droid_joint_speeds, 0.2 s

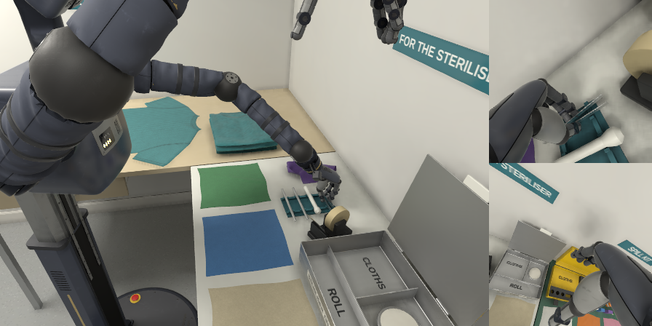R joints 127 26 -78 59 -96 101 -147, 596 -188 1512, 0 0 -100, 100 0 0, 96, tips 15 -12 123, 21 106 124, 4 106 125, -13 107 122, -28 104 102. L joints 77 21 -117 52 57 -37 75, 717 221 877, 0 0 -100, -97 -23 0, 6, tips 16 -34 125, 21 -55 126, 4 -54 125, -13 -51 122, -27 -51 110. Torso joints 813. Base. Camera 496 -663 1611, -6 83 -56, 100 6 -1

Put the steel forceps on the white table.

[0.00, 0.00, 0.00, 0.00, 0.00, 0.00, 0.00, 0.00, 0.000, 0.000, 0.000, 0.000, 0.000, 0.000, 0.000, 0.000, 0.000, 0.000, 0.000, 0.000, 0.000, 0.000, 0.000, 0.27, 0.09, -0.17, 0.28, 0.12, -0.09, 0.08, 1.00, 0.000, 0.000, 0.000, 0.000, 0.000, 0.000, 0.000, 0.000, 0.000, 0.000, 0.000, 0.000, 0.000, 0.000, 0.000, -0.001, 0.000, 0.000, 0.00]
